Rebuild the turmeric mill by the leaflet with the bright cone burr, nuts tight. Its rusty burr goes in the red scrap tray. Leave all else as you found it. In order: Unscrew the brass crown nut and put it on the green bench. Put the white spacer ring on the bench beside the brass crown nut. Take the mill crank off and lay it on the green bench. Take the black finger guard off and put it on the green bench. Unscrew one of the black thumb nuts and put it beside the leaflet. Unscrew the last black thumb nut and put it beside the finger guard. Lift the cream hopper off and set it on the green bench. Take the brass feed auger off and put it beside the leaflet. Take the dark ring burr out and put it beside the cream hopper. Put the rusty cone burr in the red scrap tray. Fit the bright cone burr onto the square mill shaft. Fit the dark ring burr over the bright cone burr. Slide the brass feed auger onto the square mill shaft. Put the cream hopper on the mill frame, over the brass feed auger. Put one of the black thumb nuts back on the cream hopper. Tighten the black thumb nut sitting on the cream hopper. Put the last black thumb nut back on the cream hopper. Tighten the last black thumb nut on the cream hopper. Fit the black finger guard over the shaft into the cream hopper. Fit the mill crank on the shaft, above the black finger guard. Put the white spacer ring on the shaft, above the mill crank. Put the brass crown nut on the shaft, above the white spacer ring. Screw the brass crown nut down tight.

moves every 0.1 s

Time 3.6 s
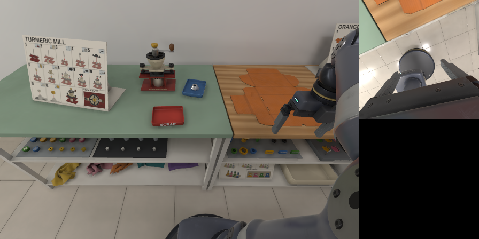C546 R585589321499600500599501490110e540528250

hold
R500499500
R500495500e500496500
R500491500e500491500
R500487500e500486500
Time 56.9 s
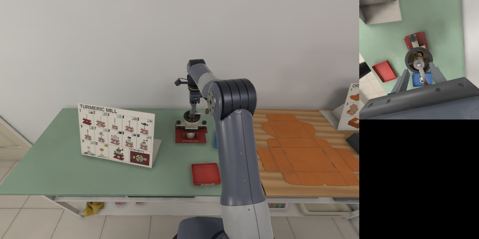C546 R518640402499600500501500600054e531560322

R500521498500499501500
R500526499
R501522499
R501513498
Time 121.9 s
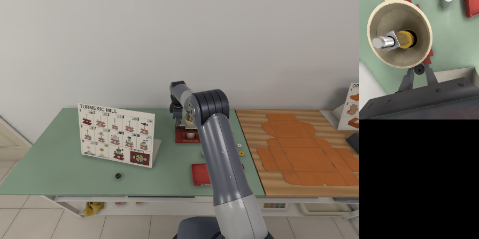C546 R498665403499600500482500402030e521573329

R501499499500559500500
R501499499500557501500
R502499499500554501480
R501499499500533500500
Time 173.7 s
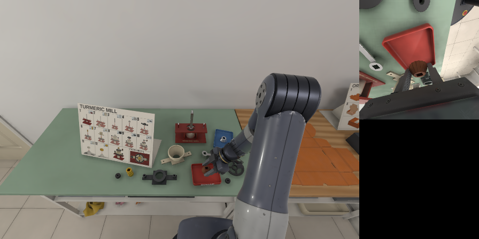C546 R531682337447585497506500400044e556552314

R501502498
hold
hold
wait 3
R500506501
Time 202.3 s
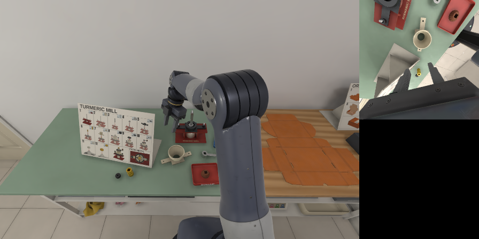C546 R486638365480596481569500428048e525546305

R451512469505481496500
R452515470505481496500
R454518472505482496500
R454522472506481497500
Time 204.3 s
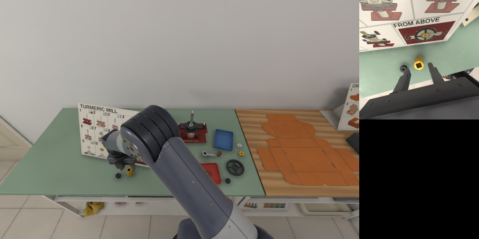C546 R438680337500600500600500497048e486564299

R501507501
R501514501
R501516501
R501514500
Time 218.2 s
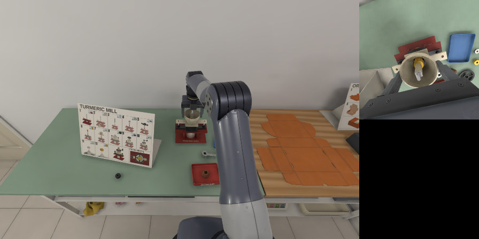C546 R517652402500600500600500500087e531563324

hold
hold
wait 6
R500501498
R500504498
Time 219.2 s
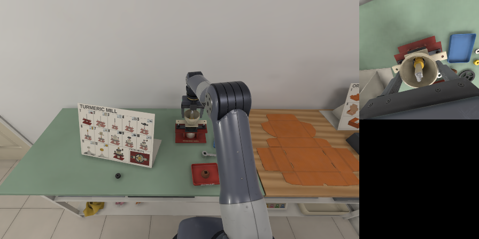C546 R517653402500600500600500500087e531563325

R501505499
R501504499
R501501499500500501500
hold
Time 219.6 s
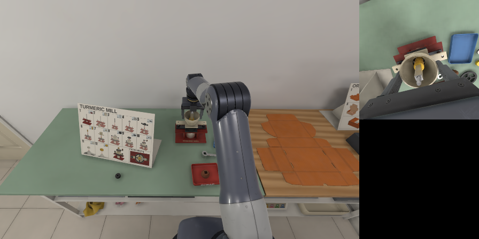C546 R517655402499600500600501500087e531564325

hold
R500502498
R500505498
R500506498
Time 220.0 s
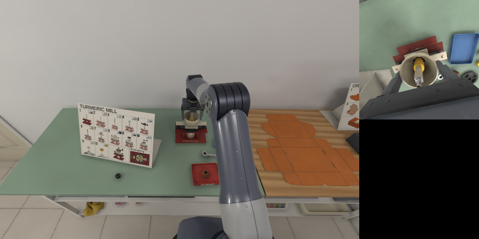C546 R517657402499600500600501500087e530565325

R500505498
hold
hold
hold
R501500498500499500512
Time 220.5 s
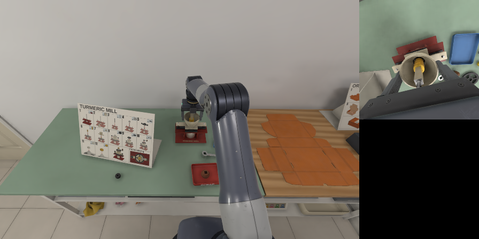C546 R517658402500600500600500500087e530565326

hold
R500500499
hold
hold
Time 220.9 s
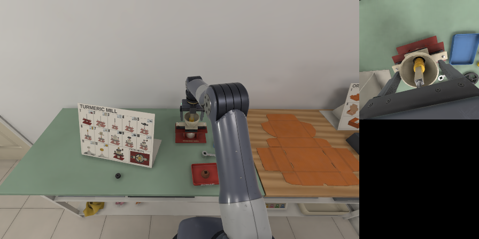C546 R517658402500600500600500500099e530565326

hold
R501496499
R501492499
R501478499
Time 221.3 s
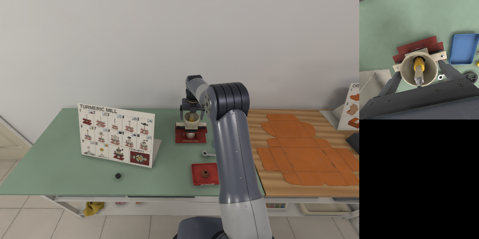C546 R517656402500600500600500501099e530565326

R501464499
R501459499
R502463498500501501500
R506477491500502501500
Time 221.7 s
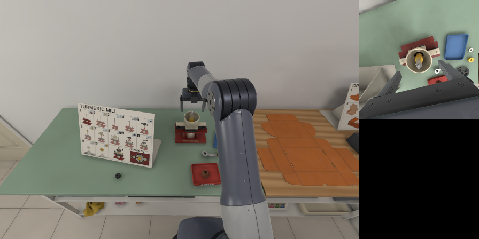C546 R518640401499600500600501500099e531560322

R512494482500504500460
R519508469499509500460
R524518459500515500460
R526523456500518500460
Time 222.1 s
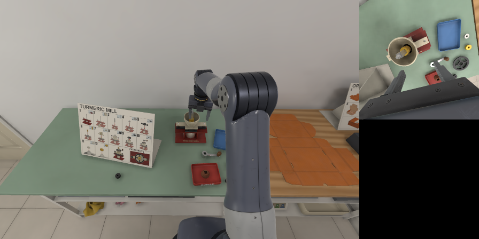C546 R526645387499600500599501483072e535551313

R526525455500519500468
R527527454500519499500
R527527454500519499500
R526528455500519500500
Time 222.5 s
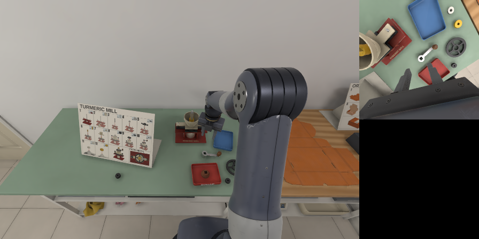C546 R538658368500600501589501455044e540544305

R526528456500519500500
R525529457499518500500
R525529457499518500500
R526530456500519500500
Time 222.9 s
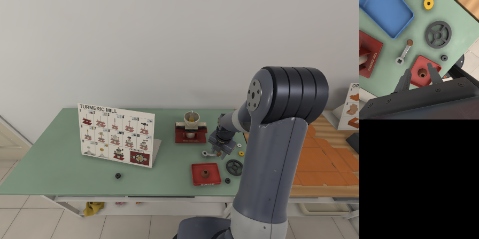C546 R549671349499600500573500431044e545542302

R525530457500519500500
R524531458500518499500
R522530462500515499500
R516523472500509500500
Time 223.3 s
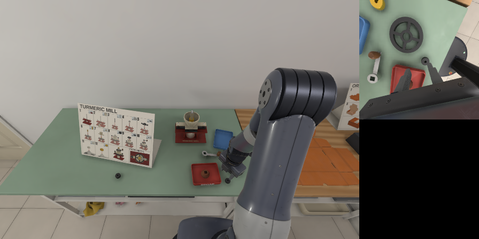C546 R559684332500600500553500415044e553545306

R510515483500504500500
R505507492
hold
R500500499
hold
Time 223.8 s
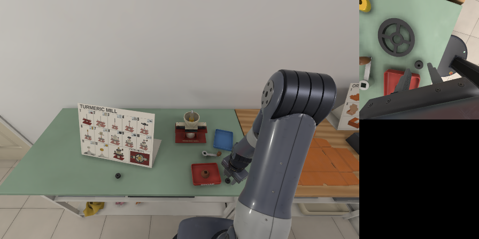C546 R561687329500600500552500414044e556547308

hold
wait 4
R500508500
R500515500
R500517500
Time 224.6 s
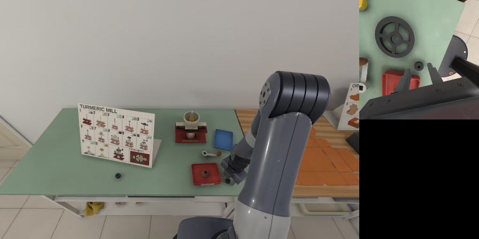C546 R561690329500600500552500414044e556550311

R500515499
R500509499
R500502500
hold
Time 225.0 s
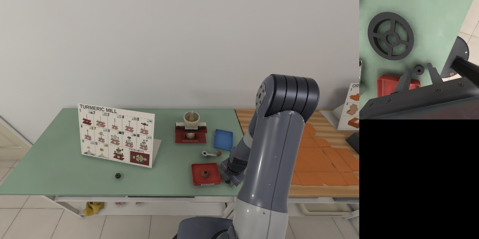C546 R560695329500600500552500414044e557553315

R500499500500500500466
hold
hold
hold
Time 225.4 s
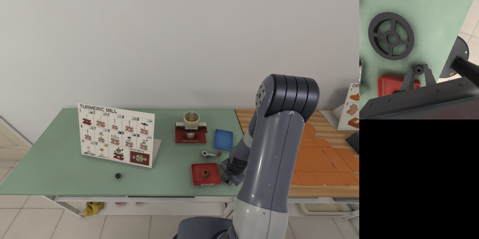C546 R560695329500600500552500414025e557553315

hold
hold
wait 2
R500493499
R499485500500498500500
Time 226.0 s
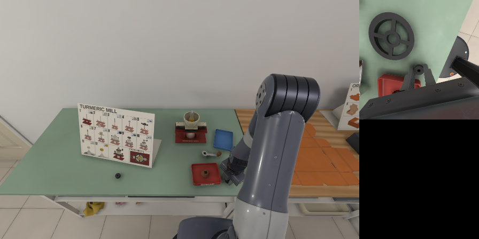C546 R560694329500600500552500414024e557552314

R494476506500486500500
R488469514500472500500
R483468521500460500500
R479471525500451500500
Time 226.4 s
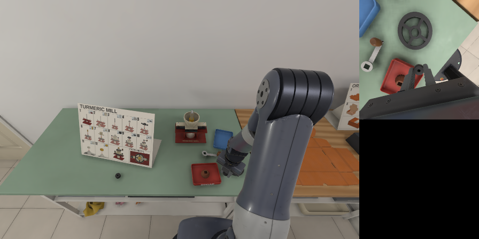C546 R556682335500600500580500440024e551544305

R477474528499448500500
R476475529499448500500
R475477529500448500500
R475478528500448501500
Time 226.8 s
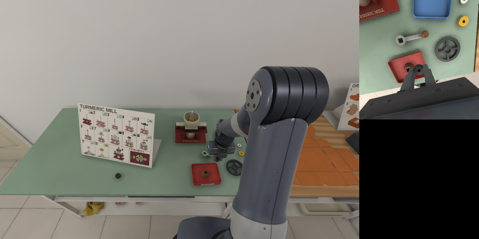C546 R545671347500600500599500516024e544542302

R475479529500448501500
R475479531500448500500
R475481530500449500500
R474481530500447500500
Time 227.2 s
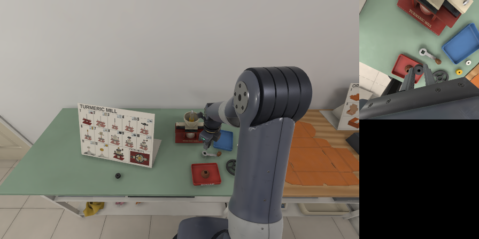C546 R534661361500600500558500582024e538543303

R475482530500448500500
R475483530501449501500
R474483531500448501500
R474484532500448500500
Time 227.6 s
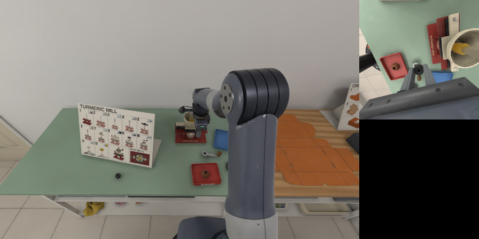C546 R522654374500600499482500598024e533546307

R473485532501447500500
R473486531501448501500
R473488532500448500500
R473491532500448500500
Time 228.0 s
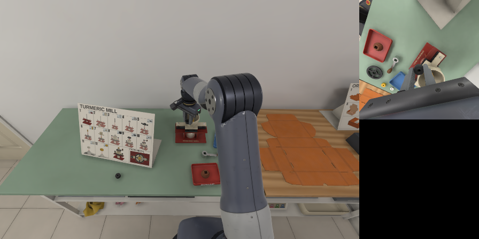C546 R510648389500600499417500556024e528554315

R474496531501451501500
R476500529501457501500
R483507520501473500500
R491511510500488500500
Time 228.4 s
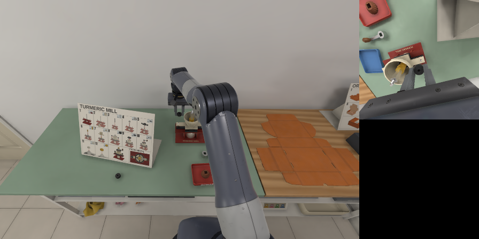C546 R499648401500600500400500498024e522565324

R498507503
hold
hold
hold
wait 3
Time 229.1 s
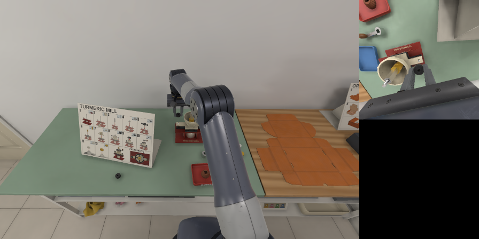C546 R498650402500600499400500496024e522567325

hold
hold
hold
hold
hold
R501498498
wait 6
R501503500501500500500
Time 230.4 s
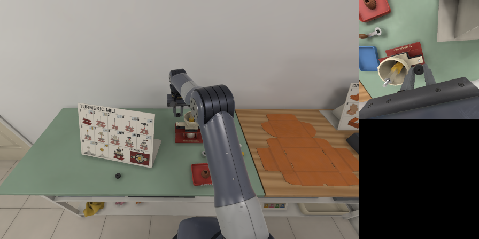C546 R498650402500600499400500496024e522567325

R501509502
R501519501
R501528500501500501500
R501526499
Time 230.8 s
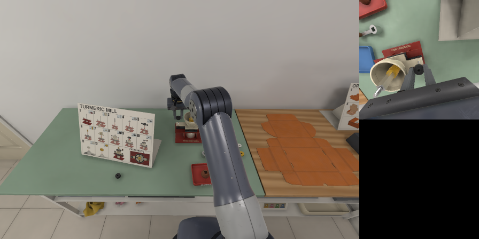C546 R498659403499600500400499496024e521570327

R501519498
R501512498
R501508499
hold
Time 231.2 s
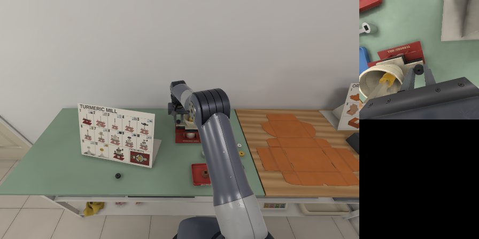C546 R499665403499600501400499496024e521572328

hold
R500501499500525501500
R500501499500550501500
R500501499500558501500
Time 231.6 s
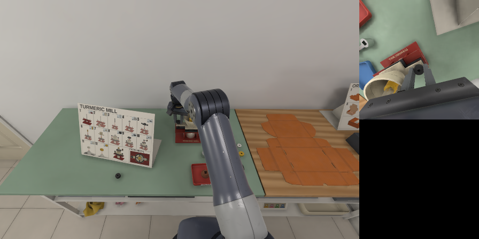C546 R499665403500600501405499532024e521572329

R499500499500558501500
R499500499500558502500
R499500499500558502500
R499500499500560502500
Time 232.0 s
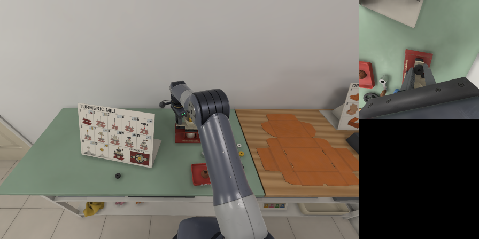C546 R499665403500600500465500594024e520572329

R499500500500559502500
R499500500500558502500
R499500500501558501500
R498500500501559501500
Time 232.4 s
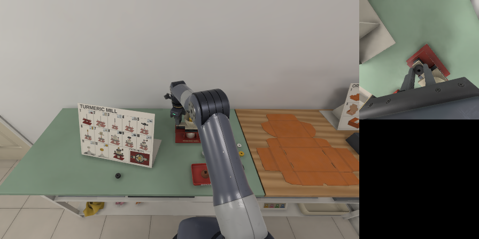C546 R499665403500600500550500587024e520572329

R499500501501560502500
R499500501501560502500
R499500501501560502500
R499500501501559502500
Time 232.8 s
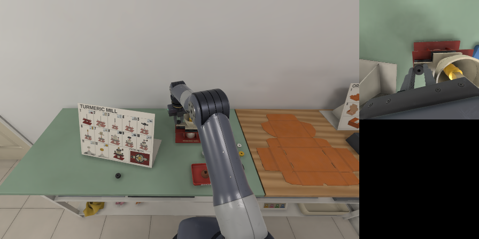C546 R499665402500600500599500514024e520572329

R499500501501558502500
R500500501501559502500
R500500501501559502500
R500499501501559502500
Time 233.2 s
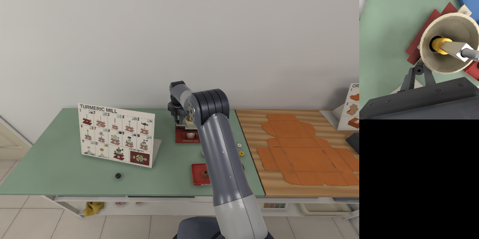C546 R499665402500600500573500432024e520572329

R500499501501558502500
R501499501501559501500
R501498501501560501500
R501498500501560501500
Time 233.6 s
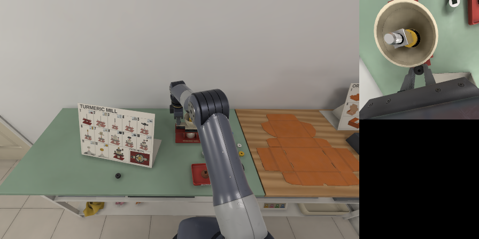C546 R498665403500600500493500400024e521573329

R501497500501559501500
R501497500501558501500
R501496500501555501500
R501496499501533501500
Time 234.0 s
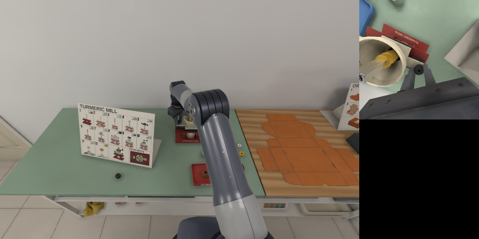C546 R499665403500600500419500441024e521572328

R501496499501511501500
hold
hold
R500496499500500500510
